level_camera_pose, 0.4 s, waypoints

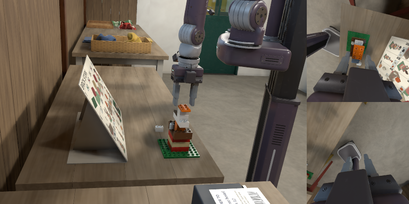R 248 201 1655, 0 100 1, 54 0 84, 37. L 126 335 919, 0 100 0, -99 0 -17, 48. Base. Camera 525, 2 35 94, 100 -7 0
R562550664500600501554500584037 L532584480500600500401500483048 B500500500

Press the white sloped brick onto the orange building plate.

L526580493500600500401500483048
